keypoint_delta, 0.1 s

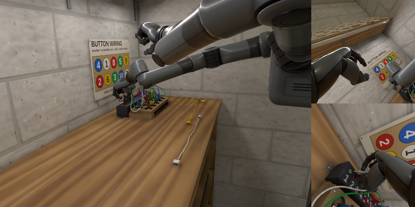R -177 277 1125, 2 88 48, -95 -13 29, 0, tips 17 34 107, 25 56 109, 6 45 63, -14 43 57. L -38 13 812, -47 57 68, 32 82 -47, 12, tips 17 -27 123, 25 -66 125, 6 -43 74, -13 -40 66. Base. Camera 1226, -1 27 96, 100 2 0

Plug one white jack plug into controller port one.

R500501499501499501501498501t502506497i500493496m500500500r500500500 L500500500502505498499497502t499500500i500500500m500500500r500500500 B500500500
